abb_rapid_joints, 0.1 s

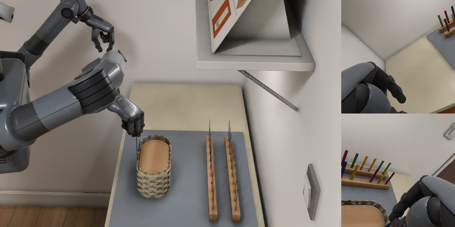R joints 117 45 -94 112 -96 99 -44, 446 -34 223, 12 -2 -99, 65 -75 10, 0, tips 16 41 123, 24 51 124, 6 45 64, -14 43 56. L joints -12 57 51 133 75 -102 14, 384 469 281, 0 0 -100, -100 0 0, 5, tips 17 -32 124, 25 -61 125, 6 -44 75, -13 -40 67. Torso joints 591. Base. Camera 332 -1339 1134, 14 83 -54, 99 -17 0
T_ROB_R: MoveAbsJ [116.7,44.6,-94.0,112.3,-96.1,99.5,-43.5], vmax, fine, tool0;
T_ROB_R: g_MoveTo 0.0;
T_ROB_R: Set_thumb [16.4,41.0,122.9];
T_ROB_R: Set_index [23.9,51.3,124.3];
T_ROB_R: Set_middle [5.6,45.2,63.6];
T_ROB_R: Set_ring [-13.6,43.1,56.4];
T_ROB_L: MoveAbsJ [-12.1,56.7,50.8,133.4,74.8,-101.9,13.6], vmax, fine, tool0;
T_ROB_L: g_MoveTo 4.6;
T_ROB_L: Set_thumb [17.0,-31.5,123.8];
T_ROB_L: Set_index [24.8,-61.5,124.8];
T_ROB_L: Set_middle [5.6,-43.7,75.1];
T_ROB_L: Set_ring [-13.1,-40.3,66.6];
Set_torso [591.4];
Set_base [0.0,0.0,0.0];

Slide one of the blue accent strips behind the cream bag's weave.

T_ROB_R: MoveAbsJ [116.0,44.0,-94.6,112.4,-96.9,98.9,-42.6], vmax, fine, tool0;
T_ROB_R: g_MoveTo 0.3;
T_ROB_R: Set_thumb [19.9,50.1,119.8];
T_ROB_R: Set_index [23.0,43.4,121.4];
T_ROB_R: Set_ring [-13.5,43.3,56.5];
T_ROB_L: g_MoveTo 4.3;
T_ROB_L: Set_thumb [17.1,-31.7,124.0];
T_ROB_L: Set_index [25.2,-61.6,124.9];
T_ROB_L: Set_middle [5.6,-43.8,75.2];
T_ROB_L: Set_ring [-13.2,-40.3,66.4];
